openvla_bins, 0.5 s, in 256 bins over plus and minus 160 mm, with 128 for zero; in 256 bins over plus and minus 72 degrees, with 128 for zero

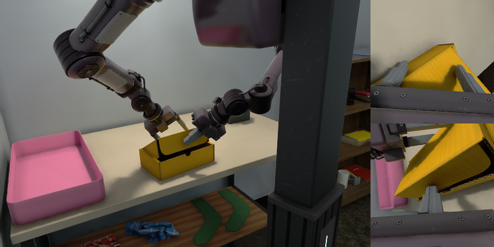R 9 58 995, -69 58 43, 72 52 46, 0. L -40 48 1121, 52 61 59, 83 -54 -17, 92. Base. Camera 500, -5 -94 -33

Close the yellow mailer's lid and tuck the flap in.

127 138 133 128 127 128 3 128 134 130 128 128 128 212 128 128 128
